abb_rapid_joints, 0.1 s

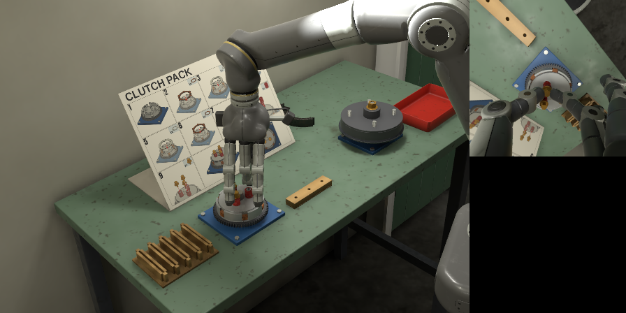R joints -23 21 -21 93 -12 82 -133, 593 78 116, -3 6 -100, -32 94 7, 7, tips 0 -18 175, 30 95 176, 0 13 177, -30 94 176. Torso joints 623. Base. Camera 56 1055 897, 42 -72 -55, -88 -46 -7
MoveAbsJ [-22.8,20.8,-20.8,93.3,-11.7,81.9,-133.5], vmax, fine, tool0;
g_MoveTo 7.5;
Set_thumb [0.0,-17.5,174.5];
Set_index [30.3,94.9,176.4];
Set_middle [0.0,13.3,177.1];
Set_ring [-30.3,94.3,176.2];
Set_torso [622.9];
Set_base [0.0,0.0,0.0];

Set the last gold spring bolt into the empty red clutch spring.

MoveAbsJ [-21.1,21.2,-18.3,92.8,-11.9,81.4,-143.0], vmax, fine, tool0;
g_MoveTo 0.0;
Set_thumb [0.0,-12.1,172.6];
Set_index [30.3,94.6,176.6];
Set_middle [0.0,5.3,173.8];
